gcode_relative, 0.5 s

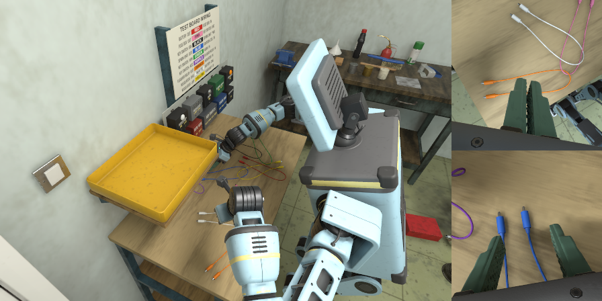R 632 -54 69, 52 34 -78, 55 -84 0, 51. L 352 299 276, 34 -28 -90, -64 -77 0, 4. Base. Camera 143 738 981, 34 -67 -66, -89 -46 1

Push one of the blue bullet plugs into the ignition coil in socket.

T1 G91 G1 X2.2 Y1.3 Z-3.2 A0.0 B-0.2 C0.2 S24.6
T2 G91 G1 X0.0 Y0.0 Z0.0 A0.0 B0.0 C0.0 S6.8
